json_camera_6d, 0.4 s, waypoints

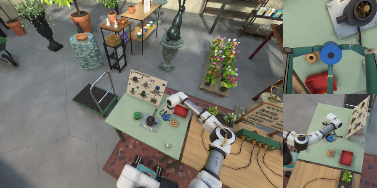R 232 221 1078, 0 59 81, -22 -79 58, 50, tips 0 -29 197, 28 17 199, -27 17 199. Base. Camera 1107, 0 -59 -80
{"arm": {"position": [0.232, 0.221, 1.078], "rotation": [-0.976, 0.174, -0.129, -0.217, -0.787, 0.577], "gripper": 0.050, "thumb": [0.000, -0.029, 0.197], "index": [0.028, 0.017, 0.199], "middle": [-0.027, 0.017, 0.199]}, "base": [0.000, 0.000, 0.000]}

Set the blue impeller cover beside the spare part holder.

{"arm": {"position": [0.235, 0.268, 1.142], "rotation": [-0.976, 0.177, -0.125, -0.217, -0.787, 0.577], "gripper": 0.035, "thumb": [0.000, 0.010, 0.183], "index": [-0.028, -0.013, 0.170], "middle": [0.029, -0.013, 0.170]}, "base": [0.000, 0.000, 0.000]}
